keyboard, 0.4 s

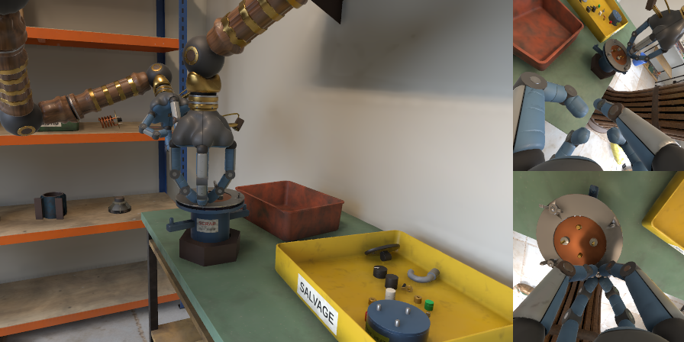R -105 242 819, 0 100 1, 11 1 -99, 12, tips 0 -16 177, 15 -1 177, -1 16 178, -15 0 177. L -214 182 1138, 35 65 -68, 29 -76 -58, 14, tips 0 0 178, 34 0 132, 0 -34 132, -34 0 132. Base. Camera 401, 1 22 98, 100 -4 0

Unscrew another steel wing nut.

R> r17 s1 e16 z13 thumb 0 -7 1 index 7 1 1 middle 0 7 1 ring -7 0 1 L> x1
